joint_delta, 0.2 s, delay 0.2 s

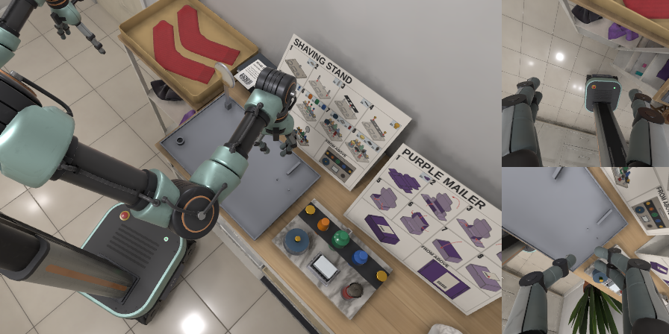R joints 7 39 88 33 -100 59, 429 -488 206, -8 -10 -99, 49 -87 5, 26, tips 0 -22 145, 12 21 146, -12 21 147. L joints 14 -1 92 -1 -106 90, 490 230 200, 0 0 -100, 0 -100 0, 126, tips 0 75 145, 12 -74 147, -12 -74 147. Torso joints 930. Base. Camera 21 -637 1032, 36 20 -91, 47 -88 0

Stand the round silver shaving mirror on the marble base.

R645292464238385279501t500500500i500500500m500500500 L499500502500499500500 B500500500
